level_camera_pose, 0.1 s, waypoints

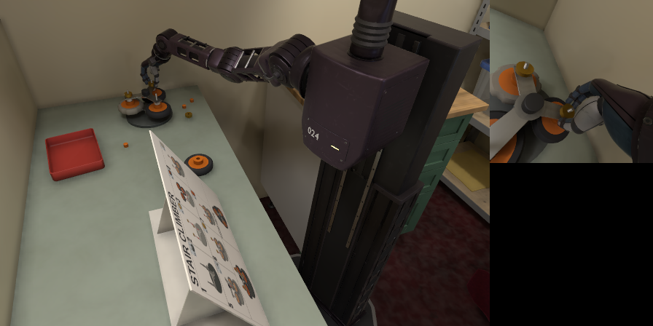R -327 642 1197, 1 100 0, -83 1 55, 27, tips 15 21 105, 20 61 105, 5 59 105, -8 33 51, -18 33 46. Base. Camera 746, 2 65 76, 100 -2 0
R418661549501600500417501555027t500500500i500500500m500500500r500500500l500500500 B500500500

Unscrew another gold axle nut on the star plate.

R418661549500600499469501595019t497504499i500495500m500496500r500500505l500500504
